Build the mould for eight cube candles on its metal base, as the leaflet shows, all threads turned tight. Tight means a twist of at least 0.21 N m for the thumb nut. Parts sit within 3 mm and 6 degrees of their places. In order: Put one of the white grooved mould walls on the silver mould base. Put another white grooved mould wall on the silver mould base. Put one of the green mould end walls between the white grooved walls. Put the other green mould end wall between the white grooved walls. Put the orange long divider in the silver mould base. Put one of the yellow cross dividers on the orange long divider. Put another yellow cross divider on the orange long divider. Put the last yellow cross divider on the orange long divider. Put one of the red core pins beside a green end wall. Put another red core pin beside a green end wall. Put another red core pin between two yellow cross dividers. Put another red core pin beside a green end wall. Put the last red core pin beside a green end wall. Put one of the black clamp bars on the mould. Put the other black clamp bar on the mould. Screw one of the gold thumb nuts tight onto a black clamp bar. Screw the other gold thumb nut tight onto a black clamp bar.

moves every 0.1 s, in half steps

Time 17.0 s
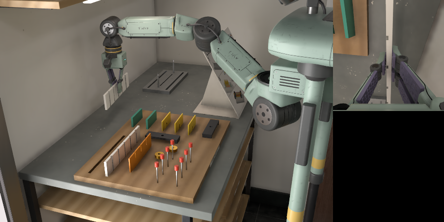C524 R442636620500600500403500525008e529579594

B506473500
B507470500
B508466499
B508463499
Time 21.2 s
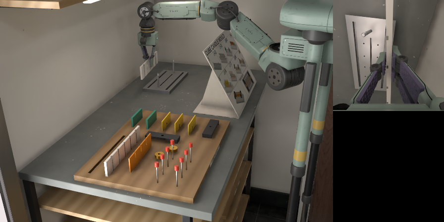C524 R472639701500600500404500527008e557579673

R545572585498514504500
R549574587498516506500
R534548554
R513518519500504502500
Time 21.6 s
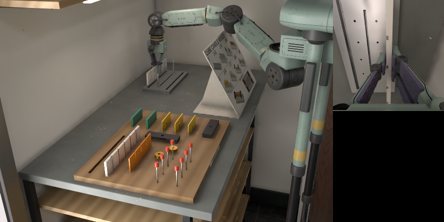C524 R480651716497600499407498536008e565585681

hold
hold
hold
R500502500e500506504
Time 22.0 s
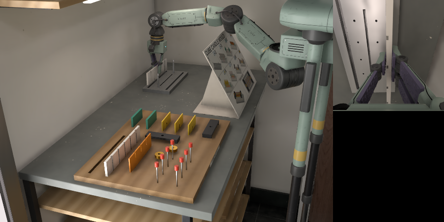C524 R480652716497600499407497536008e565585681

R500510504e503514508
R502518506e503516510
R502514504502500500500e503510508
hold
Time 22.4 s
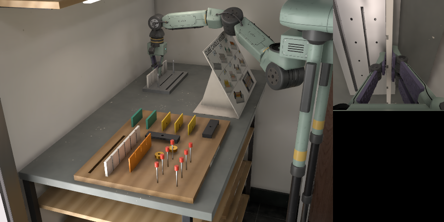C524 R480654717497600500407497536008e565588682

R500500502500500500500
hold
hold
R502506502
R502512500504500498500
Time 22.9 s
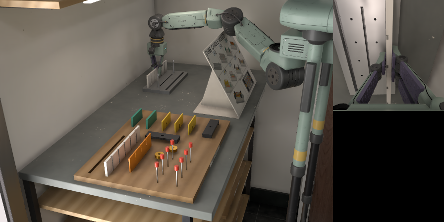C524 R480654716497600500407497536008e565588683

R500518500e502512506
hold
hold
R500506502502500500500
